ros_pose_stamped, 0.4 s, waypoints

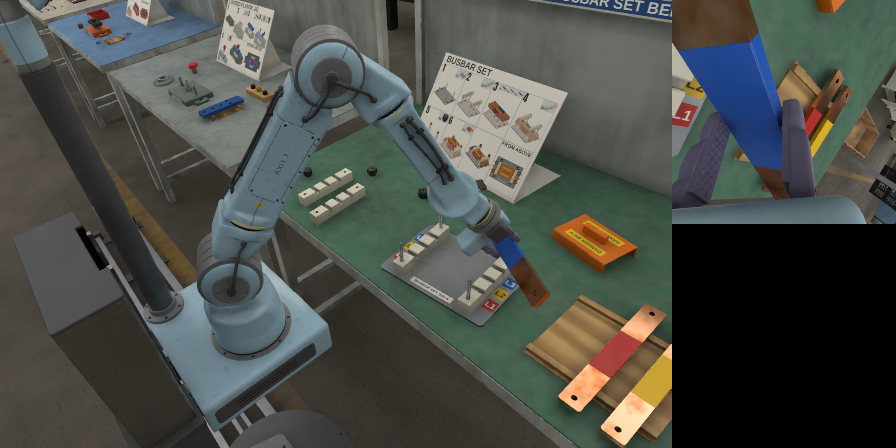R 542 -271 153, 58 -33 -75, 65 -37 67, 40. Camera -119 -666 824, 42 65 -63, 78 -62 -12
pose: {position: {x: 0.5420, y: -0.2707, z: 0.1530}, orientation: {x: 0.807, y: 0.470, z: 0.179, w: 0.309}}
gripper: {position: 0.0402}

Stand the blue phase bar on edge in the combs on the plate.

pose: {position: {x: 0.5444, y: -0.2078, z: 0.1565}, orientation: {x: 0.673, y: 0.552, z: 0.314, w: 0.379}}
gripper: {position: 0.0011}
